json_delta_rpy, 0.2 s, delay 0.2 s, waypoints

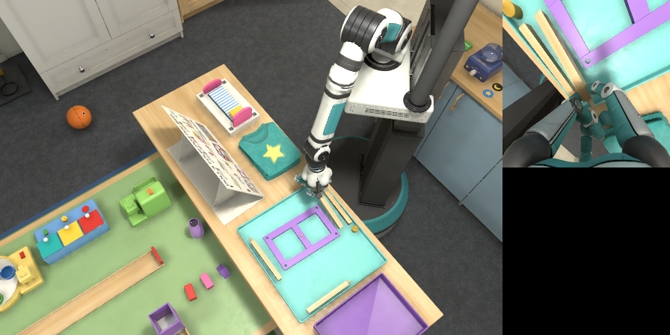R 214 418 73, -11 9 -99, 71 -68 -14, 39, tips 0 28 98, 14 -3 148, 16 22 108, -16 22 108, -14 -4 148. Base. Camera 279 1146 1518, 11 -47 -87, -98 -18 -3

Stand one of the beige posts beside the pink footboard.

{"arm": {"position": {"x": -35.8, "y": 33.6, "z": 62.6}, "rotation": {"roll": -6.8, "pitch": -6.4, "yaw": 0.0}, "index": {"index_x": -7.4, "index_y": 0.7, "index_z": -3.6}, "middle": {"middle_x": -0.1, "middle_y": 0.0, "middle_z": 0.1}, "ring": {"ring_x": 0.1, "ring_y": -0.7, "ring_z": 1.0}, "little": {"little_x": 7.4, "little_y": 0.4, "little_z": -3.5}}, "base": {"forward": -0.4, "left": 0.1, "turn_left": 0.0}}
